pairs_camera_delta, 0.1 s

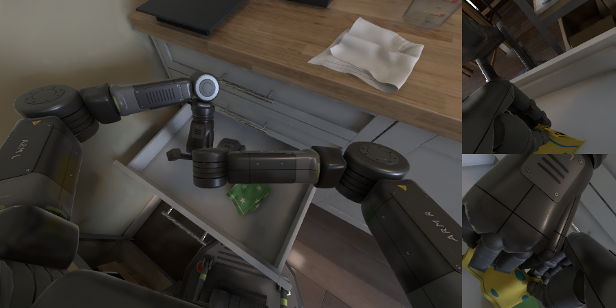R -11 26 559, 8 48 87, 27 -86 44, 0, tips 17 40 124, 24 53 127, 4 50 125, -13 47 121, -28 49 109. L -97 2 577, 8 47 88, 26 -86 43, 0, tips 12 -38 125, 22 -51 126, 3 -52 127, -13 -47 122, -28 -49 110. Base. Head 14 46. Camera 1154, -7 -46 -88

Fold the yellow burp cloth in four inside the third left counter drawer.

R: position x=+0 y=+0 z=+0 thumb thumb_x=+1 thumb_y=+21 thumb_z=-9 index index_x=-4 index_y=-15 index_z=-6 middle middle_x=+0 middle_y=-5 middle_z=-3 ring ring_x=+0 ring_y=+0 ring_z=+0 little little_x=+0 little_y=+1 little_z=+0 | L: position x=+0 y=+0 z=+0 rotation rx=+0.0 ry=+0.0 rz=-0.1 thumb thumb_x=+5 thumb_y=-25 thumb_z=-10 index index_x=-2 index_y=+12 index_z=-6 middle middle_x=+1 middle_y=+8 middle_z=-4 ring ring_x=+1 ring_y=+3 ring_z=-1 little little_x=+0 little_y=+0 little_z=+0 | base forward=+0 left=+0 turn_left=+0.0
